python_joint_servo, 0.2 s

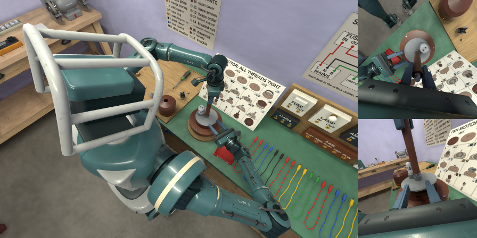R joints 45 59 -84 99 8 35 -136, 430 -110 132, 29 95 -8, 96 -29 0, 40. L joints 97 6 -89 81 -83 93 -156, 452 -44 273, 0 0 -100, 78 63 0, 23. Torso joints 448. Base. Camera -10 -288 928, 36 37 -85, 67 -74 -3
right.servo_j([0.784, 1.026, -1.469, 1.721, 0.137, 0.604, -2.368])
right.gripper.move(0.040)
left.servo_j([1.700, 0.099, -1.553, 1.409, -1.445, 1.625, -2.720])
left.gripper.move(0.023)
torso.move(0.448)
base.move(0.000, 0.000, 0.000)

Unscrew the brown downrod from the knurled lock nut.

right.servo_j([0.789, 1.001, -1.467, 1.715, 0.132, 0.584, -2.362])
left.servo_j([1.701, 0.099, -1.554, 1.408, -1.446, 1.625, -2.718])
left.gripper.move(0.013)
